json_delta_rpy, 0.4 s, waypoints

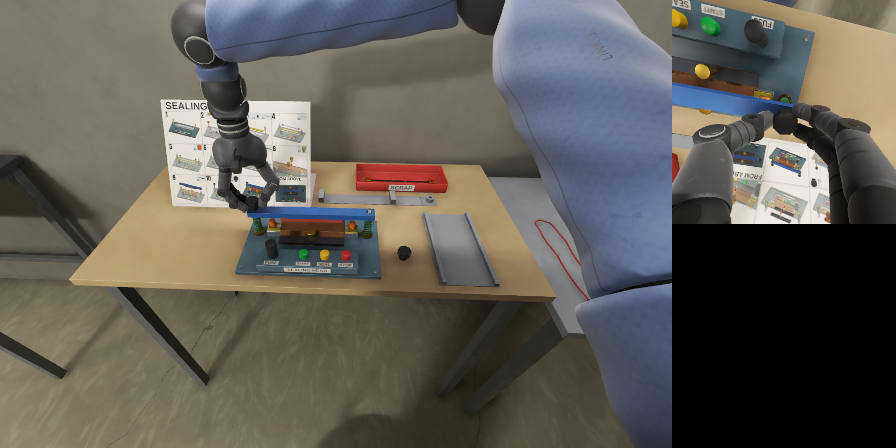R 706 158 123, -1 0 -100, -2 100 0, 23, tips 0 -24 176, 15 20 177, -15 22 178. Base. Head -4 43. Camera 138 -8 572, 72 -5 -69, -7 -100 0

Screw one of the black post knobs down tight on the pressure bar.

{"arm": {"position": {"x": 0.7, "y": 0.7, "z": 0.5}, "rotation": {"roll": -0.1, "pitch": 0.2, "yaw": -42.9}, "grip": 0.05, "thumb": {"thumb_x": 0.0, "thumb_y": 12.0, "thumb_z": -4.2}, "index": {"index_x": 0.0, "index_y": -10.7, "index_z": -3.7}, "middle": {"middle_x": 0.0, "middle_y": -11.3, "middle_z": -3.8}}, "base": {"forward": 0.1, "left": 0.0, "turn_left": 0.0}}
